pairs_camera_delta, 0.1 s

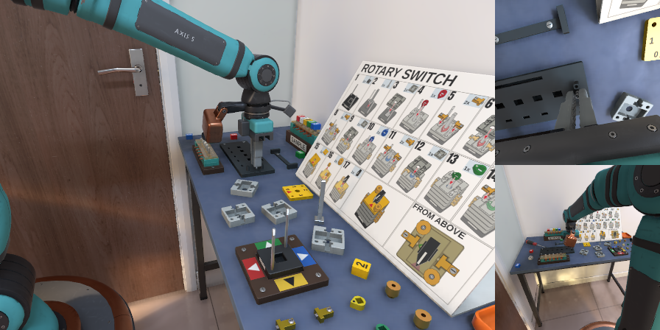R 23 -11 777, 1 92 40, 31 38 -87, 8. Camera 1119, 0 -91 -40

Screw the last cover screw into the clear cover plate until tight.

position x=+0 y=-11 z=-5 grip=-7
